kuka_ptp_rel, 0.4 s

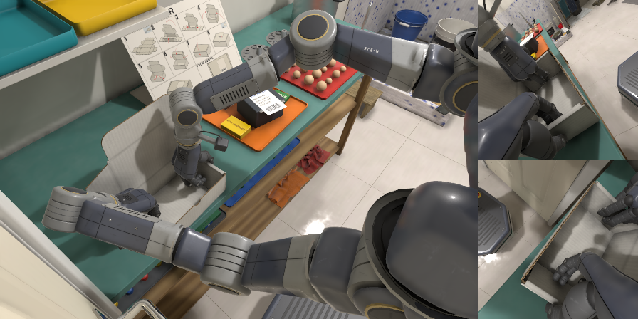R joints -10 87 -117 42 109 -68 -38, 533 24 871, -2 -58 -81, 4 81 -58, 35, tips 15 23 124, 23 73 125, 7 73 124, -10 41 62, -21 40 56. L joints 9 48 14 52 26 -109 -104, 546 234 862, 1 1 -100, 3 100 1, 4, tips 15 -37 123, 24 -56 124, 5 -56 123, -11 -44 56, -22 -42 51. Torso joints 603. Base. Camera 162 411 1544, 36 -54 -76, -82 -58 2

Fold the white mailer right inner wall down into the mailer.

R: PTP_REL {A1 7.49, A2 0.02, A3 3.60, A4 7.44, A5 0.55, A6 6.12, A7 -1.25}
R: GRIP(31.8)
L: PTP_REL {A1 0.01, A2 -0.03, A3 0.01, A4 0.06, A5 0.01, A6 -0.03, A7 0.00}
L: GRIP(0.2)
